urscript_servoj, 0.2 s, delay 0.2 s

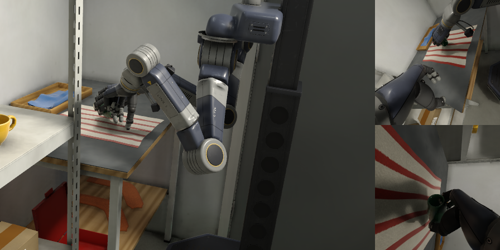R joints -80 26 39 97 -43 -67 -31, 481 52 55, 54 -45 -71, 65 76 0, 48, tips 15 16 124, 22 78 125, 4 80 125, -12 76 122, -27 77 109. L joints 94 41 -48 122 80 -112 -33, 313 333 133, 0 0 -100, -76 65 0, 43, tips 14 -18 124, 24 -76 126, 6 -76 125, -10 -40 66, -21 -39 60. Torso joints 517. Base. Camera -117 1441 569, 20 -92 -34, -96 -25 10
servoj([-1.3896, 0.4485, 0.6784, 1.7014, -0.7549, -1.1691, -0.5377]) # right
rq_move(127) # right
set_thumb([0.015, 0.016, 0.124]) # right
set_index([0.022, 0.078, 0.125]) # right
set_middle([0.004, 0.080, 0.125]) # right
set_ring([-0.012, 0.076, 0.122]) # right
set_little([-0.027, 0.077, 0.109]) # right
servoj([1.6384, 0.7144, -0.8423, 2.1247, 1.4030, -1.9504, -0.5775]) # left
rq_move(140) # left
set_thumb([0.014, -0.018, 0.124]) # left
set_index([0.024, -0.076, 0.126]) # left
set_middle([0.006, -0.076, 0.125]) # left
set_ring([-0.010, -0.040, 0.066]) # left
set_little([-0.021, -0.039, 0.060]) # left
set_torso([0.517])
set_base([0.000, 0.000, 0.0000])

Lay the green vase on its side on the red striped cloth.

servoj([-1.4030, 0.3782, 0.6707, 1.6486, -0.7872, -1.0917, -0.4387]) # right
rq_move(166) # right
set_thumb([0.015, 0.030, 0.122]) # right
set_index([0.021, 0.070, 0.124]) # right
set_middle([0.004, 0.076, 0.125]) # right
set_ring([-0.012, 0.074, 0.121]) # right
rq_move(139) # left
set_thumb([0.015, -0.018, 0.124]) # left
set_little([-0.021, -0.039, 0.059]) # left
set_base([0.000, 0.000, 0.0003])
